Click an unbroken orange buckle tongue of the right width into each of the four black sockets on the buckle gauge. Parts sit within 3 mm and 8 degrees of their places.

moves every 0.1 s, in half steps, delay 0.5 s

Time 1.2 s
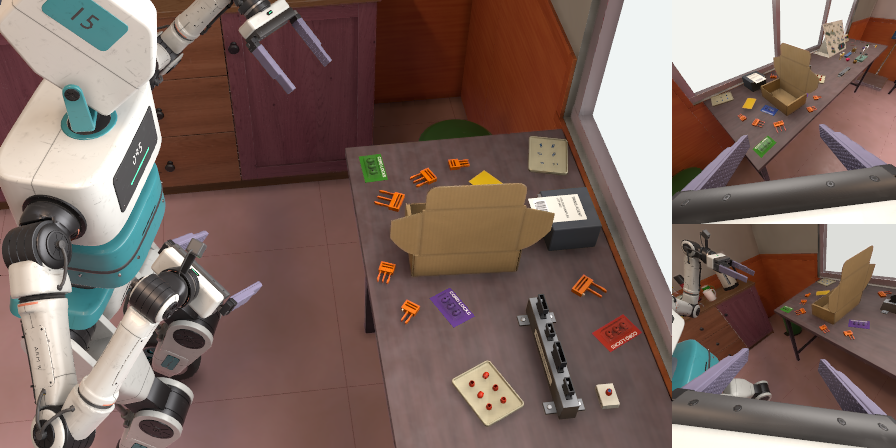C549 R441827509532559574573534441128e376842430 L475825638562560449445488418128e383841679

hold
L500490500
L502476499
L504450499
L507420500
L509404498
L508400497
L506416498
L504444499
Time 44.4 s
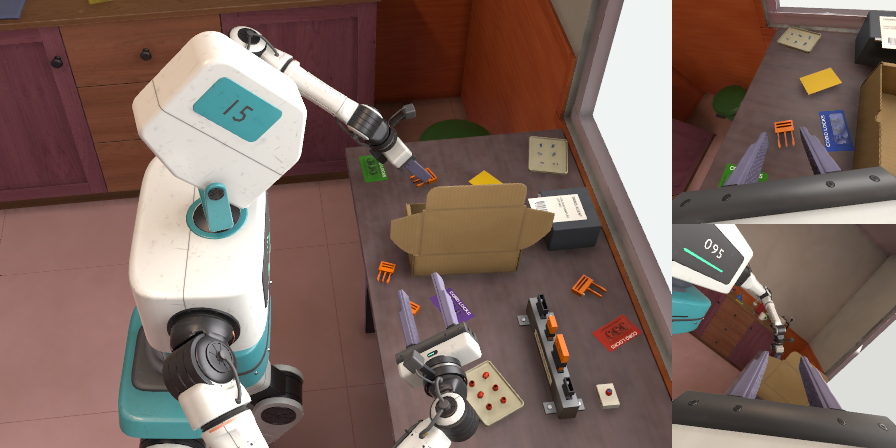C549 R526813485486507599585449516056e479833377 L538884623549582528549500413058e440803633

L502512503
L505522504
L507528502
L507530502
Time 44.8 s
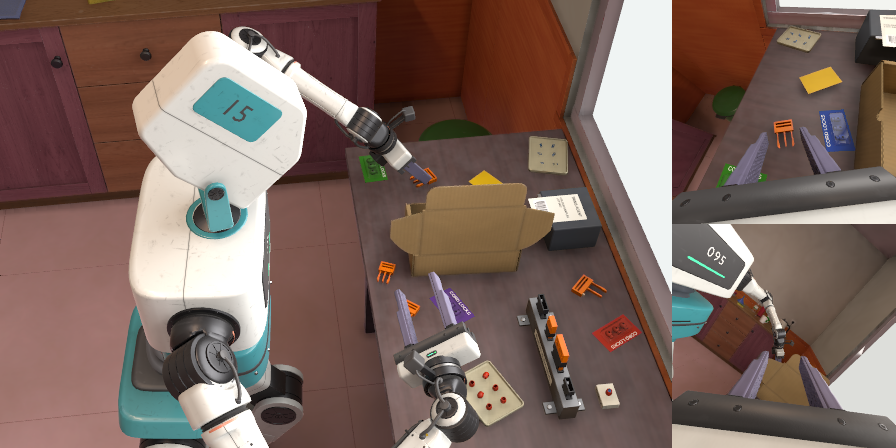C549 R526813485484507598585450517056e479833377 L538885623550582529549500413058e440803633

L504524502
L501514502
hold
hold
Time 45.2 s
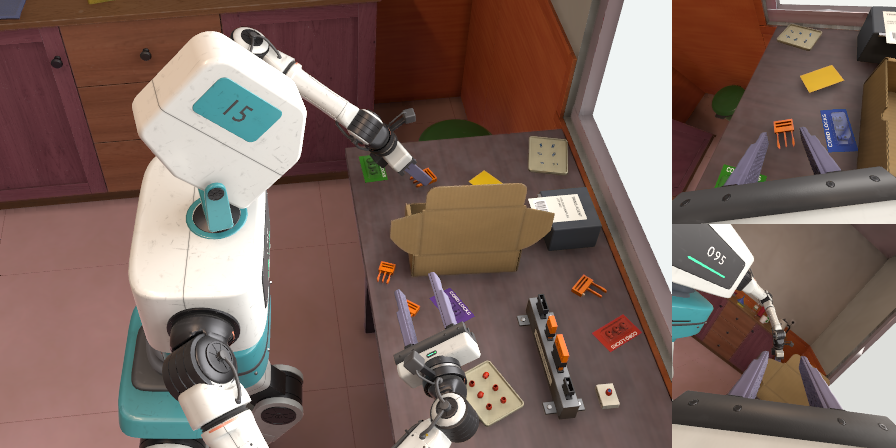C549 R526813485484507598585450517056e479833377 L539887624550582529549500413058e441803632

L501500502500498500471
hold
hold
hold
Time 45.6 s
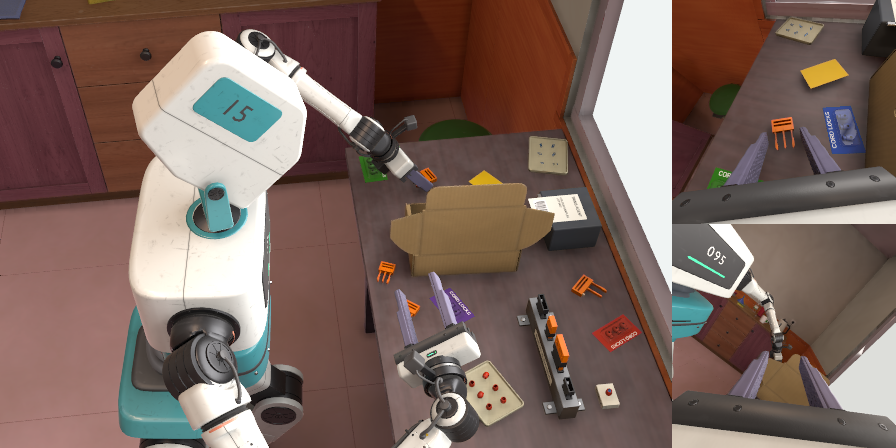C549 R526813485484507598585450517056e479833377 L540892624550582529549500413058e444804632

hold
hold
hold
L500500500500500500494
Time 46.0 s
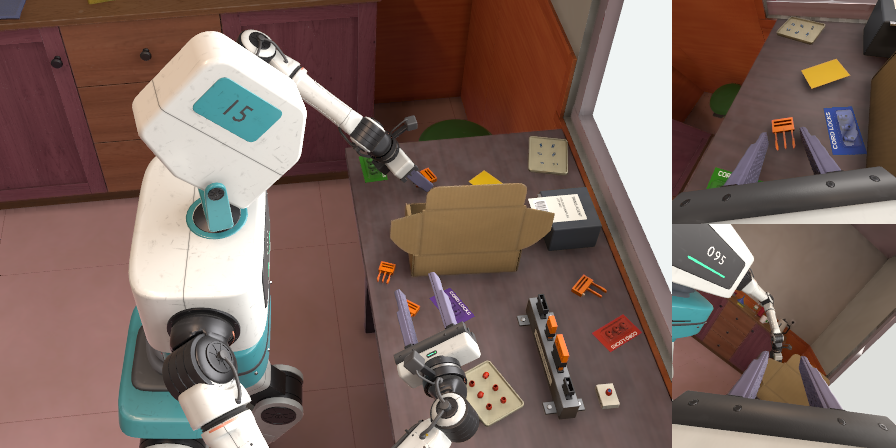C549 R526813485484507598585450517056e479833377 L540893624550582529550500413048e444805632

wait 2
L499486498
L500466497498504501500
L500440493496514501500
L498420484494528502500
L495410474491546502500
L494408462489562498500
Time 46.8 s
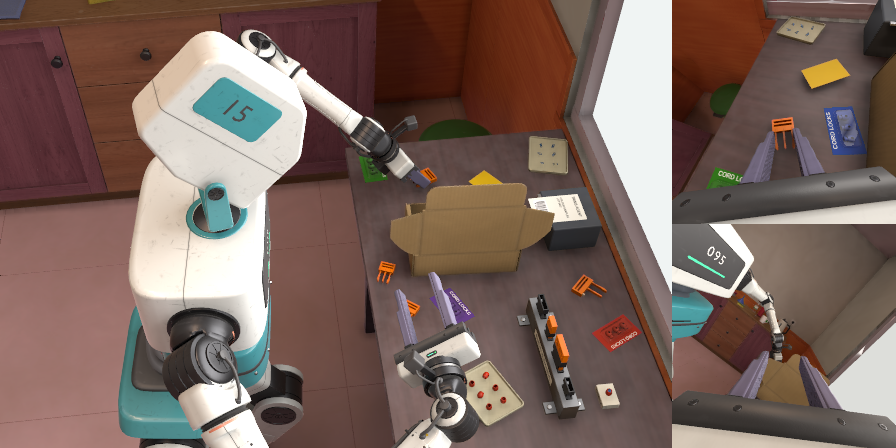C549 R526813485484507598585450517056e479833377 L540893624550582529550500413033e444805632

L493408450490566493500
L493406440490566490500
L491406429490564487500
L489408418491562484500e487506500
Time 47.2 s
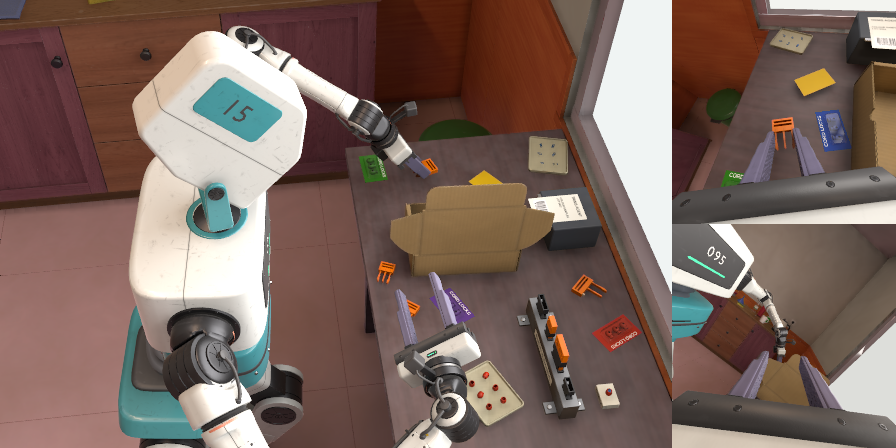C549 R526813485484507598585450517056e479833377 L539880623552583521540498408033e437802633

L487410410493558480500e494510499
R500500500 L487412402492554479500e499506498
L485416396490552477500e507502500
L484420392491550474500e513502500
